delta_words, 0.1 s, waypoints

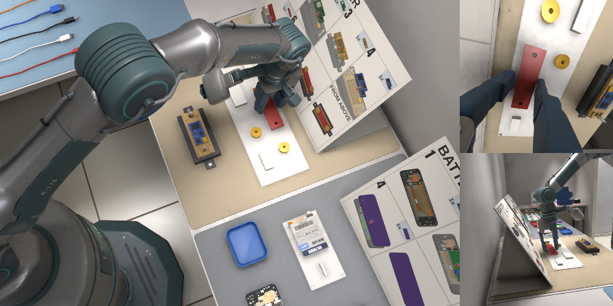R 56 1003 479, -15 99 -6, -92 -16 -36, 40. Camera 1033, -2 94 34, 100 2 0

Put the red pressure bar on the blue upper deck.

R down 3 tipaway 0
